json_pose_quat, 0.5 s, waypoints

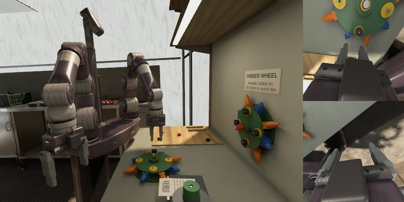R 229 -402 147, 1 0 -100, 0 -100 0, 94. L 333 7 100, 0 -1 -100, -94 -35 0, 35. Base. Camera 634 -662 403, -43 89 -15, 90 43 -4
{"right": {"position": [0.229, -0.402, 0.147], "rotation": [0.001, 1.000, 0.001, 0.003], "gripper": 0.094}, "left": {"position": [0.333, 0.007, 0.100], "rotation": [0.004, 0.823, -0.569, 0.003], "gripper": 0.035}, "base": [0.000, 0.000, 0.000]}

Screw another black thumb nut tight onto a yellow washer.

{"right": {"rotation": [0.002, 1.000, 0.001, 0.003]}, "left": {"position": [0.286, 0.146, 0.082], "rotation": [0.001, 0.958, -0.285, -0.001]}}
